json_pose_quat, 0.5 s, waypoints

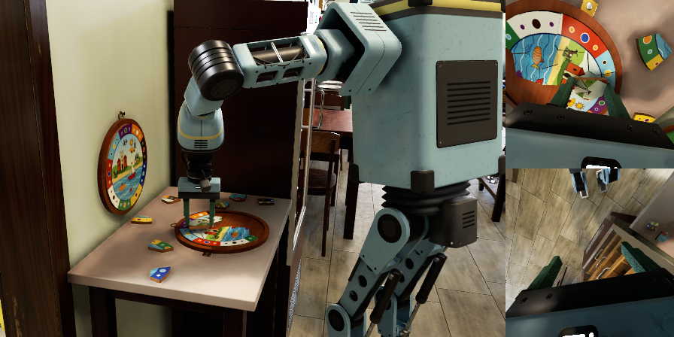R 286 -89 330, 0 0 -100, 0 100 0, 110. L 250 522 45, 0 0 -100, 49 87 0, 56. Base. Camera -816 1038 569, 80 -52 -30, -53 -85 4
{"right": {"position": [0.286, -0.089, 0.330], "rotation": [0.000, 0.000, 1.000, 0.000], "gripper": 0.110}, "left": {"position": [0.250, 0.522, 0.045], "rotation": [0.001, -0.253, -0.967, -0.002], "gripper": 0.056}, "base": [0.000, 0.000, 0.000]}

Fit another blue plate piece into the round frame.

{"left": {"position": [0.250, 0.445, 0.040], "rotation": [0.000, -0.263, -0.965, -0.001], "gripper": 0.053}}
